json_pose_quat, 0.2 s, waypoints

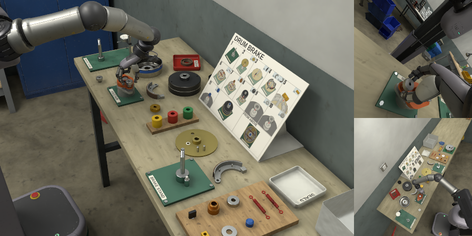R 474 -191 94, 0 0 -100, -91 42 0, 36, tips 13 15 104, 20 63 106, 5 64 106, -8 34 55. Base. Camera -152 -1407 898, 47 66 -59, 82 -57 0
{"arm": {"position": [0.474, -0.191, 0.094], "rotation": [0.001, -0.538, 0.843, -0.001], "gripper": 0.036, "thumb": [0.013, 0.015, 0.104], "index": [0.020, 0.063, 0.106], "middle": [0.005, 0.064, 0.106], "ring": [-0.008, 0.034, 0.055]}, "base": [0.000, 0.000, 0.000]}

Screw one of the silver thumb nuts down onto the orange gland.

{"arm": {"position": [0.473, -0.192, 0.094], "rotation": [0.001, -0.560, 0.828, 0.002], "index": [0.020, 0.064, 0.106]}}
